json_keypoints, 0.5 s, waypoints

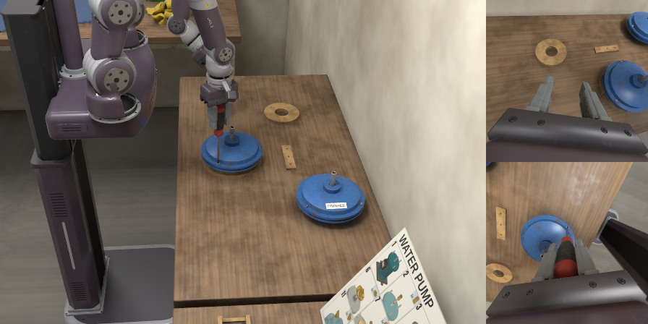R 327 -77 198, -1 -1 -100, -88 -47 1, 31. L 368 250 170, 68 -25 -69, -34 -94 0, 48. Base. Camera 261 -1403 1080, 8 79 -61, 100 -9 2
{"right": {"points": [327.8, -76.3, 318.2, 349.0, -65.0, 197.9, 304.2, -89.1, 198.5]}, "left": {"points": [286.4, 279.7, 253.1, 356.0, 218.1, 169.8, 379.5, 282.4, 170.1]}, "base": [0.0, 0.0, 0.000]}

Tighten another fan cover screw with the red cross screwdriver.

{"right": {"points": [326.4, -77.6, 314.4, 335.5, -73.8, 194.3, 315.6, -81.7, 194.5]}, "left": {"points": [285.9, 280.0, 253.6, 355.1, 218.7, 169.9, 378.7, 282.9, 170.3]}, "base": [-0.3, -0.2, 0.000]}
